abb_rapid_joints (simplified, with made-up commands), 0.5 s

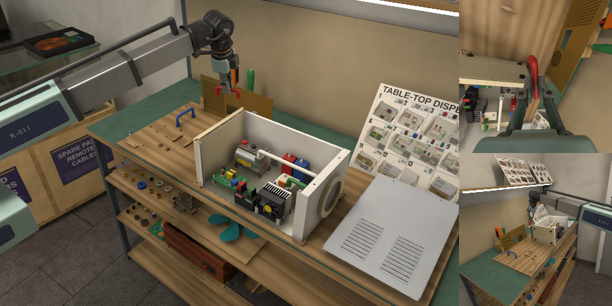R joints 17 102 151 152 8 -90 -124, 817 -204 265, 23 7 -97, 92 29 24, 10. Torso joints 701. Base. Camera -32 -926 829, 61 52 -60, 63 -77 -2
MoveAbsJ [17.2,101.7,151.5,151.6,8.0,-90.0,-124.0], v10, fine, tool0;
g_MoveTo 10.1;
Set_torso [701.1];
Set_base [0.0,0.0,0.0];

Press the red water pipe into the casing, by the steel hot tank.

MoveAbsJ [28.3,102.0,178.1,178.3,9.6,-91.4,-131.3], v300, fine, tool0;
g_MoveTo 0.2;
Set_base [-0.2,0.0,0.0];
